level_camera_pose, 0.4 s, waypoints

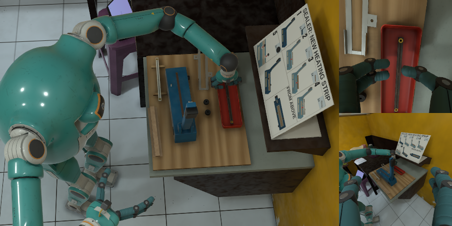R -87 1269 410, 54 29 79, 82 4 -57, 126, tips 0 -75 146, 12 74 147, -12 74 147. L 280 1751 1027, 7 99 15, 99 -9 7, 19, tips 0 19 129, 12 -17 131, -12 -17 131. Base. Camera 1816, 2 89 45, 100 -2 0
R478817353554529579582504443126t500500500i500500500m500500500 L570938507507599515599491507019t500500500i500500500m500500500 B500500500

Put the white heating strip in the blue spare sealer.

R478817353554530579582504443126 L555937540532594510594467509019t500499500
